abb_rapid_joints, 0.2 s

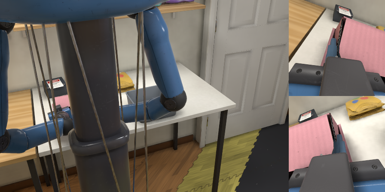R joints -50 -26 98 -90 -53 111, 406 -108 893, 98 -9 -18, -11 -99 -11, 2. L joints -50 -24 97 -91 -51 111, 413 90 892, 98 4 -18, 6 -99 11, 6. Torso joints 746. Base. Camera -826 118 1584, 82 -31 -48, -37 -93 -3
T_ROB_R: MoveAbsJ [-49.8,-25.7,97.8,-90.1,-53.5,110.9], vmax, fine, tool0;
T_ROB_R: g_MoveTo 2.5;
T_ROB_L: MoveAbsJ [-49.6,-24.3,96.6,-90.9,-50.9,111.0], vmax, fine, tool0;
T_ROB_L: g_MoveTo 6.1;
Set_torso [745.5];
Set_base [0.0,0.0,0.0];

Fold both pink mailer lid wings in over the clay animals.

T_ROB_R: MoveAbsJ [-50.8,-24.8,94.1,-94.7,-55.3,116.2], vmax, fine, tool0;
T_ROB_R: g_MoveTo 4.1;
T_ROB_L: MoveAbsJ [-50.7,-23.4,92.7,-96.3,-52.8,117.1], vmax, fine, tool0;
T_ROB_L: g_MoveTo 5.9;
Set_base [0.1,-0.2,0.0];
